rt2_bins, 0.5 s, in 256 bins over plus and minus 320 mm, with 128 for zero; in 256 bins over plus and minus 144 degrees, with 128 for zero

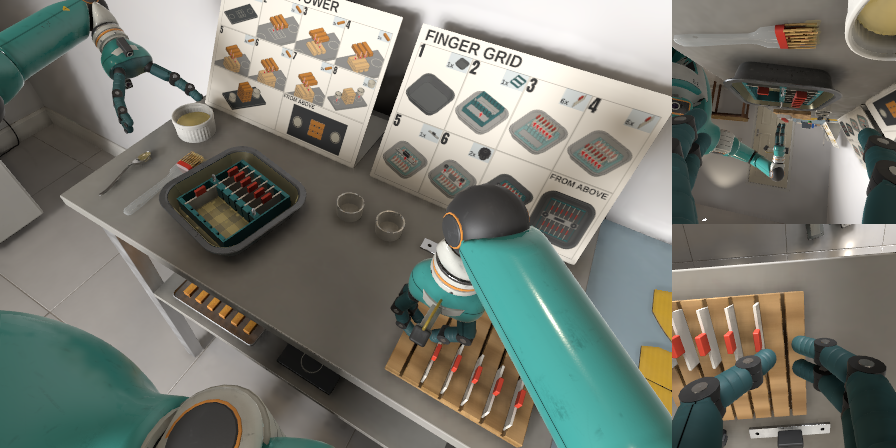R 328 -399 85, 1 1 -100, 27 96 2, 13, tips 0 -15 146, 12 15 147, -12 15 147. L 604 164 123, -41 -77 -49, 90 -44 -5, 126, tips 0 75 146, 12 -73 146, -12 -73 146. Camera 68 -328 594, 61 15 -78, 29 -96 4

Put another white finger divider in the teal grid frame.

0 125 120 128 128 128 129 228 128 128 128 128 128 128 128 128 128 128 128 128 128 128 128 0 128 128 128 128 128 128 128 128 128
